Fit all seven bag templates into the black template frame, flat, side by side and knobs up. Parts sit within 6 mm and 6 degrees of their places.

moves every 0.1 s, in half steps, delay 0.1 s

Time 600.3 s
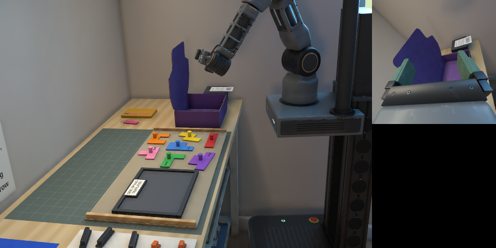C521 R520580655488507599592539508094e579514628

hold
B496500498
B485500491
B471500482
B458501474
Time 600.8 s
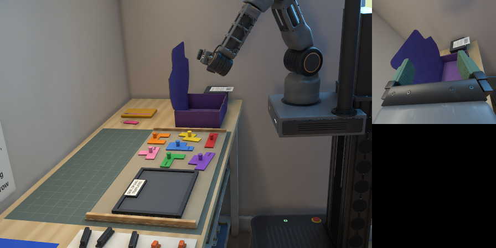C521 R526580657490507599592539506094e585514629

B448502469
R502500502 B442502466
B441502467
B444502468
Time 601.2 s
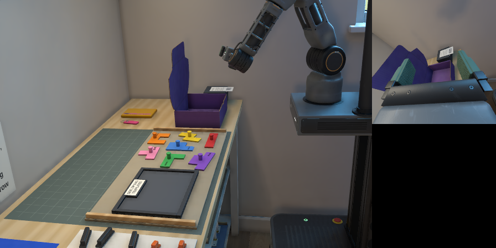C521 R553580665500507600592539497094e608514631

B450501472
B459501477
B472501484
R494502499 B486500492
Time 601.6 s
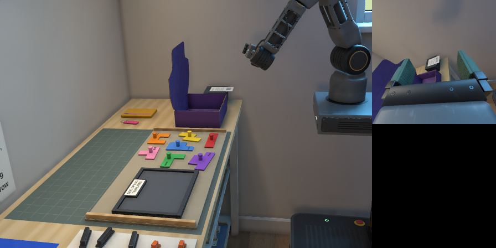C521 R574580669508507599591540490094e626514631

B497500502
B501500509
B501500516
B500500524
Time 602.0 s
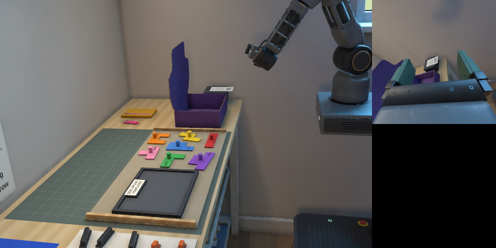C521 R573580667505507600592539492094e626514630

B500500531
B500500537
B500500543
R500500498 B500500550
